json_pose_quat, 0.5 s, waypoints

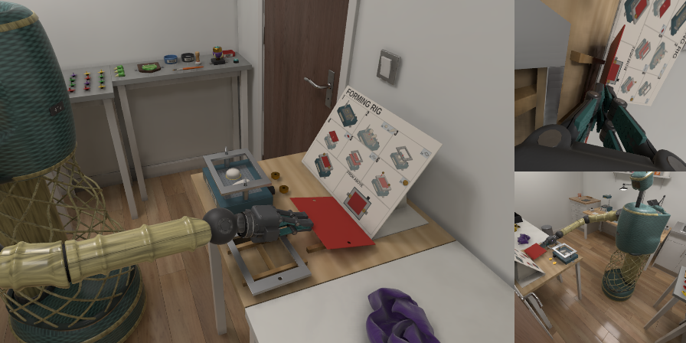R 1000 -164 54, 81 53 -24, 20 13 97, 2. Base. Camera 1047 -918 706, -18 81 -55, 98 22 0
{"arm": {"position": [1.000, -0.164, 0.054], "rotation": [0.292, 0.374, 0.694, 0.543], "gripper": 0.002}, "base": [0.000, 0.000, 0.000]}

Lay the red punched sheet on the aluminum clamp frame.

{"arm": {"position": [0.965, -0.160, 0.106], "rotation": [0.298, 0.369, 0.684, 0.554], "gripper": 0.000}, "base": [0.000, 0.000, -0.001]}
